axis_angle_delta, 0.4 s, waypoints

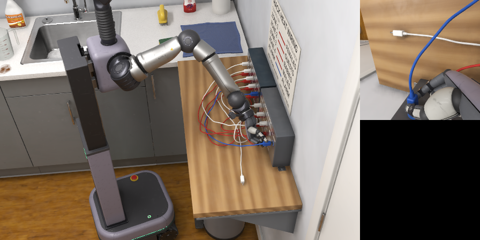R 488 -554 106, 35 -94 -3, -8 0 -100, 4, tips 14 28 104, 13 51 105, 5 38 53, -8 36 47. Base. Camera -174 -1566 1328, 23 70 -68, 93 -35 -5

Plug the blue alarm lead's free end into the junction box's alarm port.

position: 1.0 -0.2 -0.1; rotation: -0.36 0.92 0.13 3.2; gripper: 0.0; thumb: 0.2 3.2 -1.6; index: 0.7 -3.1 -1.8; middle: 0.0 0.0 0.0; ring: 0.0 -0.1 0.1
base: 0.0 0.0 0.0
